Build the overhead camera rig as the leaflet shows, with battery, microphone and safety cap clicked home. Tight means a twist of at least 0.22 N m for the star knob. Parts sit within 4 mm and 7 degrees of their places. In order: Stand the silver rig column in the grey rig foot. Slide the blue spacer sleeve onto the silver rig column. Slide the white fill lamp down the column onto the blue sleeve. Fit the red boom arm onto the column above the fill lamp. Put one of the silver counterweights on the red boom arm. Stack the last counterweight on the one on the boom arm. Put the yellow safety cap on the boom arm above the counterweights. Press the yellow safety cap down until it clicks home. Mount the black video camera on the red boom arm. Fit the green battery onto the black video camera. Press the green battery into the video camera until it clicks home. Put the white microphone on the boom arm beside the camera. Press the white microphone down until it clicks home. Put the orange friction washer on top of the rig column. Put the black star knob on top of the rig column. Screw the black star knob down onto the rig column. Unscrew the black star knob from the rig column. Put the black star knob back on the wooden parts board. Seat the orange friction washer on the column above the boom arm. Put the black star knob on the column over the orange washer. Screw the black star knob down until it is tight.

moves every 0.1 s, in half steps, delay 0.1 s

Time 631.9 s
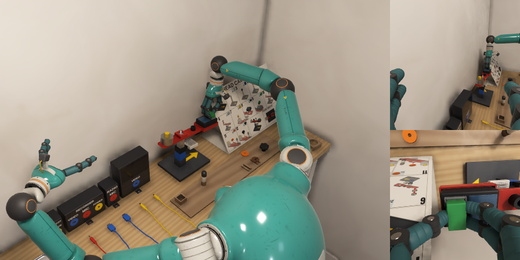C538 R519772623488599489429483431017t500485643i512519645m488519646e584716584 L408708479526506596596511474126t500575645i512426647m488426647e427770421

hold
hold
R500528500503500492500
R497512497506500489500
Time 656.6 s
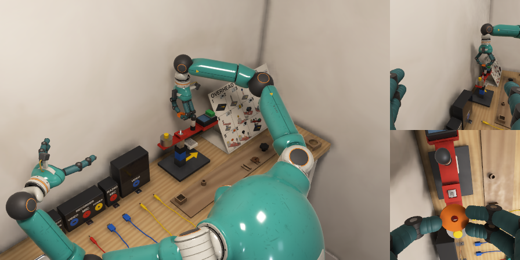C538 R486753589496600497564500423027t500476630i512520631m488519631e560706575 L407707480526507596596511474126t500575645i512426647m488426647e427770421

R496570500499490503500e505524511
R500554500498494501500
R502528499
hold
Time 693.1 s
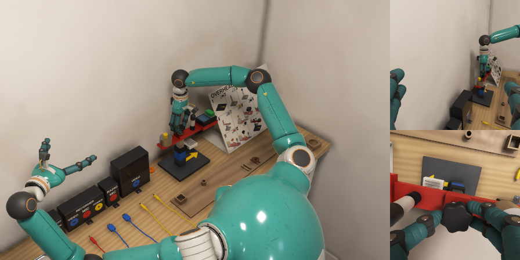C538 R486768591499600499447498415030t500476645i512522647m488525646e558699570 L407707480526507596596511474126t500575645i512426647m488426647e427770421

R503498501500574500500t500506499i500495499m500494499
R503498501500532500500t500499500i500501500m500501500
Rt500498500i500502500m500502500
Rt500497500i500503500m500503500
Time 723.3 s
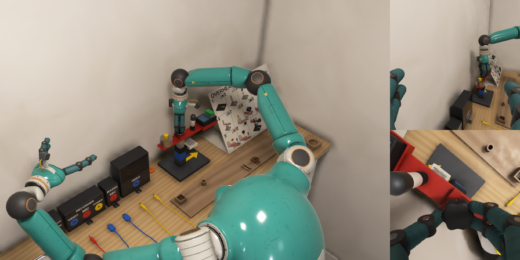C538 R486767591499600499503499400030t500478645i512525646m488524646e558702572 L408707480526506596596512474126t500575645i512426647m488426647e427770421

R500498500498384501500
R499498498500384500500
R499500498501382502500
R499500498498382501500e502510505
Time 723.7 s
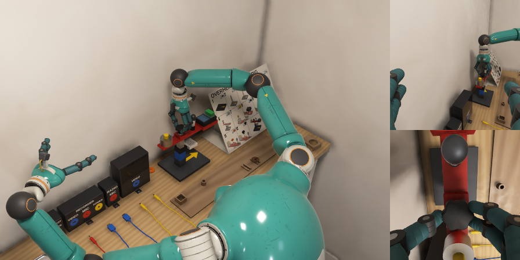C538 R485767590499600499579500438030t500478645i512525646m488524646e558706575 L407708480526507596596511474126t500575645i512426647m488426647e427770421

R501498497498382501500
R501500497500384500500
R501500497500384500500
R500500500498382501500
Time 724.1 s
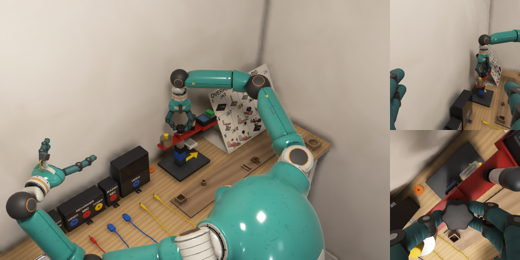C538 R485767590499600499598501522029t500478645i512525646m488524646e559709576 L407707480526507596596511474126t500575645i512426647m488426647e427770421

R500500500498382501500e502508504
R500500500500382500500
R501500497501384502500
R501500497501384502500
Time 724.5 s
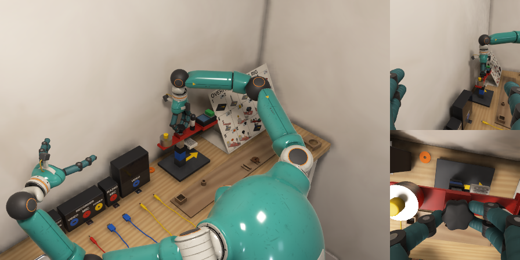C538 R486767590499600499545502589029t500478645i512525646m488524647e559711577 L407708480526507596596511474126t500575645i512426647m488426647e426770421

R502500499500382500500
R501500502500382500500
R501500502498384501500e496506502
R501500502500382500500
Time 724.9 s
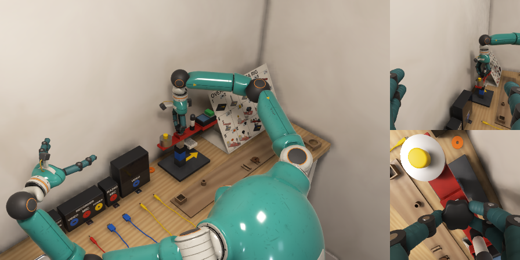C538 R486767590499600499460501592030t500478645i512525646m488524646e560715579 L407707480526507596596511474126t500575645i512426647m488426647e426770421

R500500500500400500500t500517494i500485496m500485496
R499500498500444500500t500503499i500497499m500497499
R500500500500480500500t500499500i500501500m500501500
Rt500498500i500503500m500503500
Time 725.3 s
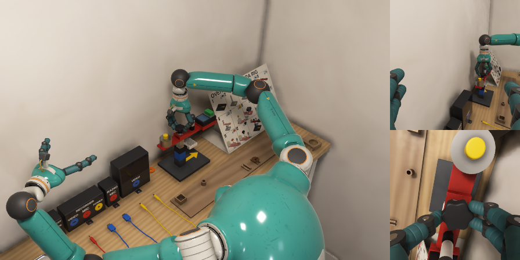C538 R486767590499600499412500547031t500477645i512525646m488525647e560716579 L407707480526507596596511474126t500575645i512426647m488426647e427770421

Rt500498500i500504500m500504500
Rt500494500i500506500m500506500
Rt500491500m500506500
Rm500504500
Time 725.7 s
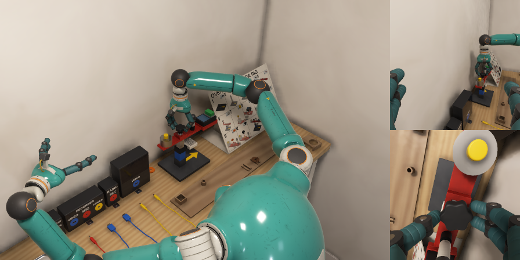C538 R486767590499600499411500545037t500474645i512528646m488528647e560716579 L407707480526507596596511474126t500575645i512426647m488426647e427770421

Rt500496500
Rt500499500
hold
R500500500500508500500
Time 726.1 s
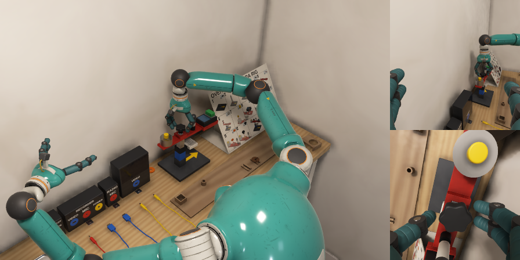C538 R486767590499600499411500545049t500466645i512532646m488533647e560716579 L407707480526507596596511474126t500575645i512426647m488426647e427770421

R500498500500548500500
R501498502500592500500
R501498502500612500500
R498500501500616500500e498484495
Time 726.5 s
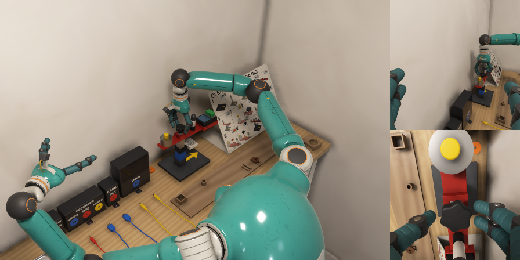C538 R486767590499600499432500573049t500466645i512532646m488533647e560715579 L407707480526507596596511474126t500575645i512426647m488426647e427770421

R497500499499616498500
R497500499499616498500
R498502501502616499500
R498500501502616499500
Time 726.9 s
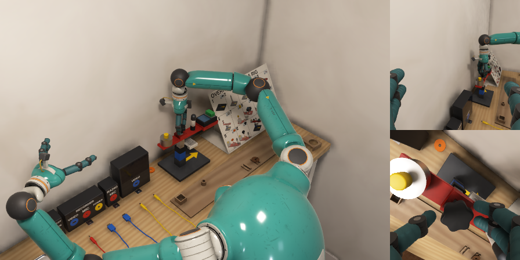C538 R486767590499600498523502597049t500466645i512532646m488533647e560713578 L407707480526507596596511474126t500575645i512426647m488426647e427770421

R500498500500616500500e499484494
R500500500500616500500
R501500502502618499500
R501502502499616498500
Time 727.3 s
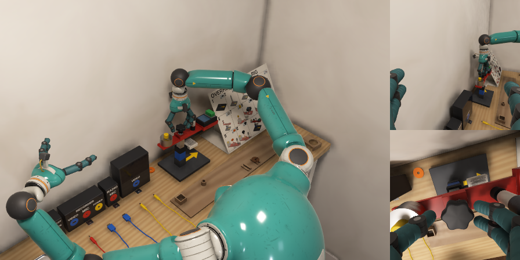C538 R486767590498600499584502554049t500466645i512532646m488533647e559710577 L407707480526506596596511474126t500575645i512426647m488426647e427770421

R499500503499616498500e496484491
R499498503500618500500
R501498502502616499500
R503500501501616497500
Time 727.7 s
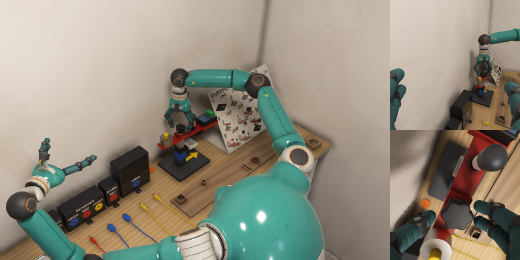C538 R485767591499600499591501459049t500466645i512532646m488533647e559707575 L407707480526507596596511474126t500575645i512426647m488426647e427770421

R501502502499616498500
R501500502500616500500e498480490
R502498499502616499500
R502498499501616497500
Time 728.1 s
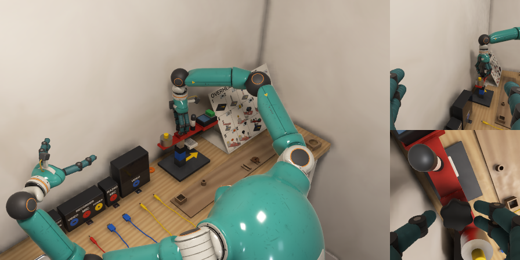C538 R486767591499600498538499407049t500466645i512532646m488533647e558704573 L407708480526507596596511474126t500575645i512426647m488426647e427770421

R502500499499616498500
R503502501500616500500
R502502499502616499500
R502498499502610499500t500504500i500496500m500496500
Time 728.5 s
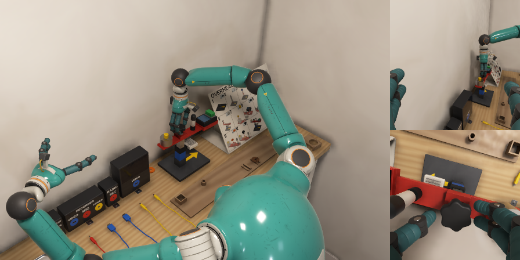C538 R486767591499600498453498412049t500466645i512532646m488533647e558700571 L407707480526507596596511474126t500575645i512426647m488426647e427770421

R502498499499570498500t500505500i500495500m500495500e494484487
R500500500500528500500t500505500m500495500
Rt500505500i500495500m500495500
Rt500505500i500495500m500495500
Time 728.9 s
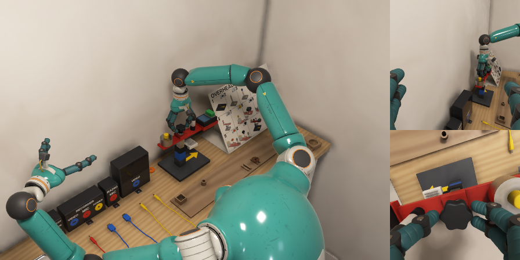C538 R486767591499600499414498449040t500471645i512528646m488528647e557697569 L407707480526507596596511474126t500575645i512426647m488426647e427770421

Rt500505500i500495500m500495500
Rt500505500i500500501m500495500
R500500500500492500500t500506499i500496499m500495499
R500500500500452500500t500517494i500486496m500487496
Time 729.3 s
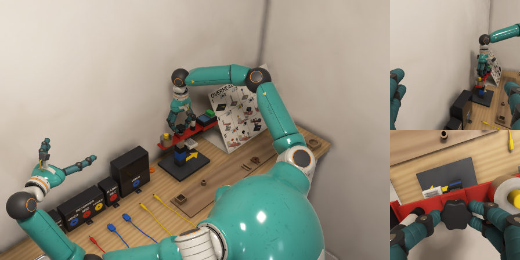C538 R486767591499600499414498448034t500475646i512525647m488525647e557697569 L407707480526507596596511474126t500575645i512426647m488426647e427770421

R498500501498408501500t500525489i500479492m500480492
R498500501498388501500i500481493
R498500501500384500500t500526489i500480493m500479493
R497500499501384502500i500479493
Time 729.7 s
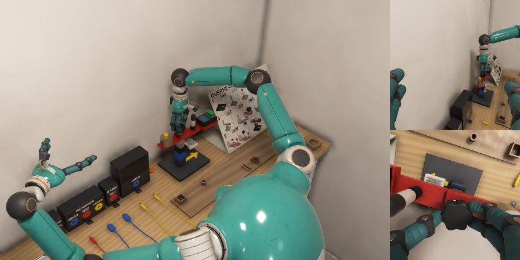C538 R486767591499600498466498406030t500477645i512523646m488523646e558700571 L407707480526507596596511474126t500575645i512426647m488426647e427770421

R497500499499382503500t500526489m500478493
R497500499498382501500t500527488i500478492m500478492
R498500501500384500500m500477492e500512504
R497500499500384500500t500528487i500477492m500477491
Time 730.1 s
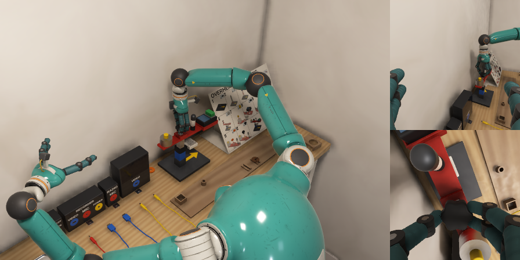C538 R486767591499600498541499409030t500477645i512523646m488523647e559705574 L407707480526507596596511474126t500575645i512426647m488426647e427770421

R498500496500384500500m500476491
R499500498498384501500
R500500500498384501500
R500500500498382501500e502510505
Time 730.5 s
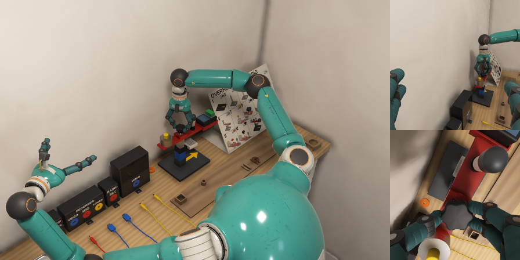C538 R485767590499600499596501472029t500477645i512524646m488523647e559708575 L407707480526507596596511474126t500575645i512426647m488426647e427770421

R501500497501382502500
R501500497501384502500
R499500498500384500500
R499500498500384500500
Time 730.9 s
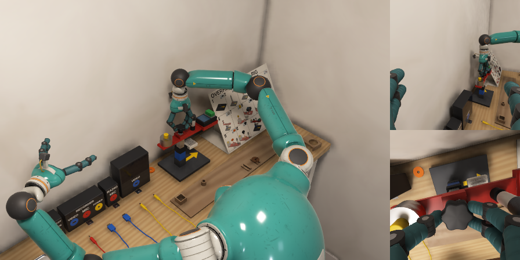C538 R486767590498600499576502565029t500477645i512524646m488524647e560710577 L407707480526507596596511474126t500575645i512426647m488426647e426770421

R500500500500384500500e499508503
R502500499500384500500
R502500499500384500500
R500500500500382500500
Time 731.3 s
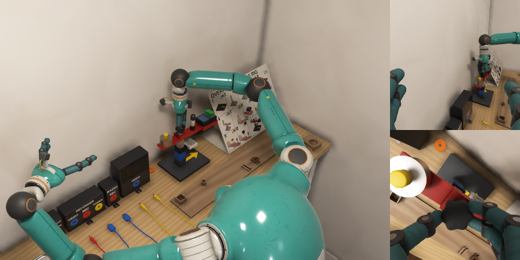C538 R486767590499600499510501599029t500477645i512524646m488524647e560713578 L407707480526506596596511474126t500575645i512426647m488426647e427770421

R500500500500382500500
R501500502498384501500e501506502
R501500502498392501500t500521492i500482494m500481494
R500500500500430500500t500507498i500494499m500493499
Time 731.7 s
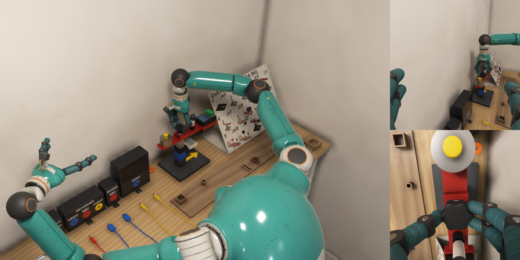C538 R486767590499600498423500564030t500477645i512524646m488524647e560715579 L407707480526507596596511474126t500575645i512426647m488426647e427770421

R499500498500472500500t500499500i500501500m500501500
Rt500498500i500502500m500502500
Rt500498500i500503500m500504500
R501502502500500500500t500497500i500504500m500504500
